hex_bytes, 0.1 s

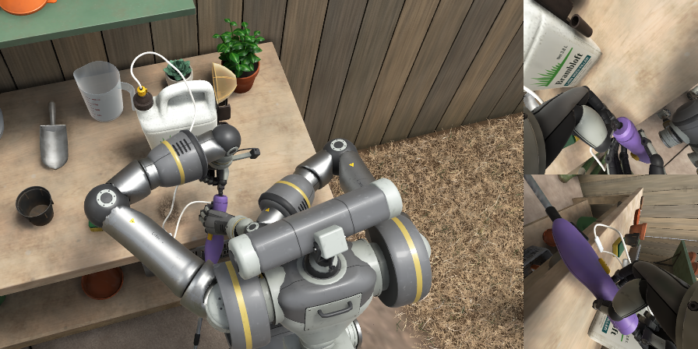R -28 1467 702, -3 66 75, -99 6 -9, 23, tips 22 20 104, 19 56 106, 2 56 105, -10 54 102, -21 51 91. L -25 1422 751, 3 79 -61, 33 -58 -74, 0, tips 18 -37 67, 16 -33 102, 5 -37 63, -9 -34 56, -19 -32 50. Camera 1556, 5 87 49, 100 -6 0

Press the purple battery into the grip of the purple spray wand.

800800800800800800E88800800800800800800800800800800800800800800800802813824800800800FFF8008008007F07F6804800800800800800800800800800
